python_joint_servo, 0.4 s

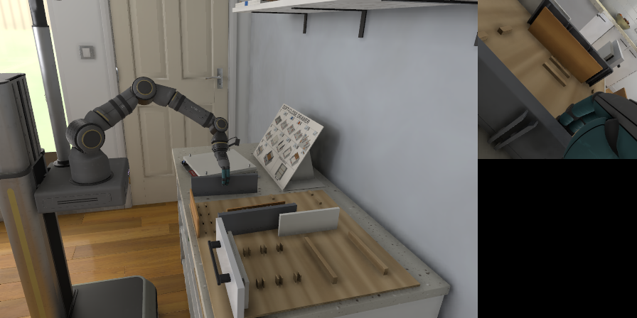R joints -31 54 -36 79 -9 60 105, 545 -47 57, 0 0 -100, -8 -100 0, 28, tips 12 19 104, 18 59 105, 4 60 106. Torso joints 494. Base. Camera 303 -1212 627, 23 90 -37, 97 -24 2
arm.servo_j([-0.537, 0.942, -0.627, 1.381, -0.159, 1.056, 1.834])
arm.gripper.move(0.028)
arm.move_thumb(0.012, 0.019, 0.104)
arm.move_index(0.018, 0.059, 0.105)
arm.move_middle(0.004, 0.060, 0.106)
torso.move(0.494)
base.move(0.000, 0.000, 0.000)

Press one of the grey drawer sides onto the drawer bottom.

arm.gripper.move(0.015)
arm.move_thumb(0.013, 0.025, 0.104)
arm.move_index(0.018, 0.052, 0.105)
arm.move_middle(0.004, 0.051, 0.105)
